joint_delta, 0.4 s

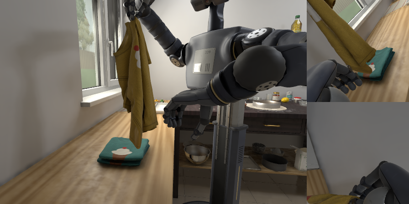R joints 135 11 -90 97 85 -98 78, 478 14 1391, 20 -20 -96, 98 0 20, 0, tips 15 40 125, 21 53 126, 2 48 126, -13 47 122, -28 49 109. L joints 52 74 -60 101 133 -62 -76, 454 264 1063, 4 -33 -94, -11 94 -33, 44, tips 15 -17 124, 21 -76 126, 4 -76 125, -12 -77 121, -28 -78 109. Torso joints 800. Base. Camera 746 586 1206, -51 -84 -17, -86 52 0

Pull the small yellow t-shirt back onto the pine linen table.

Rt505539478i498476489m503488493r500500500l500500500 L500500500500500500500501t500500500i500499500m500500500r500500500l500500500 B500500500
